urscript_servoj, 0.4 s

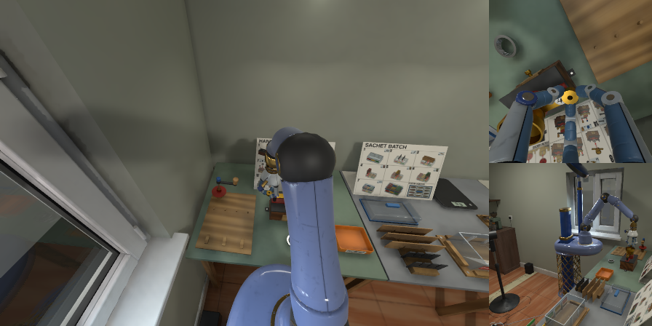R joints -19 28 -18 104 11 50 -28, 511 36 162, 0 0 -100, 91 41 0, 20, tips 0 -19 146, 15 8 146, -15 9 146. Torso joints 532. Base. Head 0 42. Camera 24 151 783, 74 0 -67, 0 -100 0
servoj([-0.3255, 0.4850, -0.3110, 1.8123, 0.1862, 0.8757, -0.4894])
rq_move(220)
set_thumb([0.000, -0.019, 0.146])
set_index([0.015, 0.008, 0.146])
set_middle([-0.015, 0.009, 0.146])
set_torso([0.532])
set_base([0.000, 0.000, 0.0000])
set_head([0.0002, 0.7313])

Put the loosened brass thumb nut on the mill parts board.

servoj([-0.4627, 0.5673, -0.2551, 1.9065, 0.2150, 0.6972, -0.3380])
rq_move(247)
set_thumb([0.000, -0.001, 0.137])
set_index([-0.004, -0.005, 0.133])
set_middle([0.003, -0.004, 0.133])
set_base([0.000, 0.000, 0.0002])
set_head([-0.0013, 0.7295])
